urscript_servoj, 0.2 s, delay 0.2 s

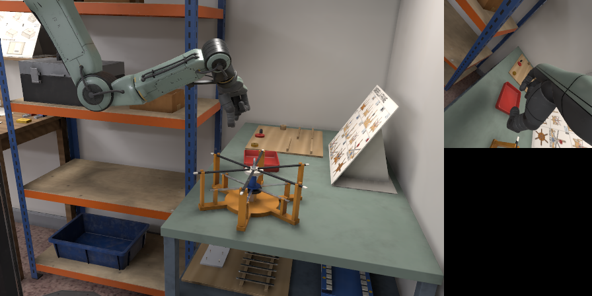R joints 32 17 97 38 -92 -77, 609 -176 169, 23 -12 -97, 64 76 6, 30, tips 22 22 131, 22 89 130, 8 53 89, -14 49 79. Torso joints 781. Base. Camera 17 -1144 470, 46 83 -32, 88 -48 3
servoj([0.5547, 0.3050, 1.7007, 0.6586, -1.6139, -1.3409])
rq_move(189)
set_thumb([0.022, 0.022, 0.131])
set_index([0.022, 0.089, 0.130])
set_middle([0.008, 0.053, 0.089])
set_ring([-0.014, 0.049, 0.079])
set_torso([0.781])
set_base([0.000, 0.000, 0.0000])

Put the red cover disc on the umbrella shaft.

servoj([0.3379, 0.3974, 1.5822, 0.5313, -1.5070, -0.9411])
rq_move(195)
set_thumb([0.022, 0.023, 0.129])
set_index([0.022, 0.089, 0.131])
set_middle([0.007, 0.053, 0.089])
set_base([0.000, 0.000, 0.0006])
